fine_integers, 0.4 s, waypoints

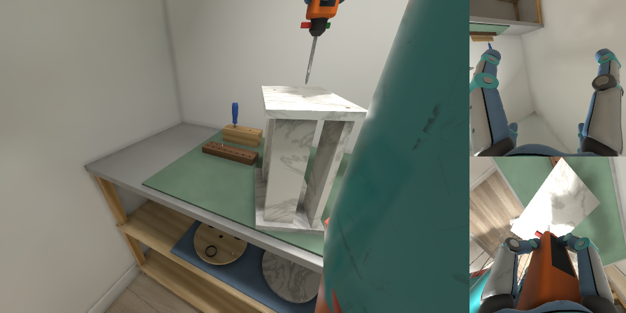R 234 -490 491, 2 0 -100, -91 -42 -2, 35, tips 0 -23 122, 26 0 122, 0 26 123, -22 0 122. L 400 352 233, 74 -67 -2, 49 57 -66, 126, tips 0 86 115, 86 0 115, 0 -86 115, -86 0 115. Base. Head -55 30. Camera 128 -74 402, 50 -71 -50, -82 -58 0
23409,-49047,49082,-26348,16894,-254,3535,0,-2265,12221,2646,0,12248,0,2610,12251,-2238,0,12196,39973,35186,23288,128,17084,-11118,12610,0,8627,11486,8582,0,11495,0,-8577,11515,-8617,0,11466,0,0,0,-9565,5222

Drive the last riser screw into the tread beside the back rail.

23347,-48937,49218,-26355,16892,-258,2089,0,1423,9334,-2241,0,7748,0,-2219,7634,2331,0,7632,39847,35205,23310,126,17085,-11120,12610,0,8620,11491,8545,0,11504,0,-8606,11523,-8617,0,11518,1005,0,0,-9559,5222
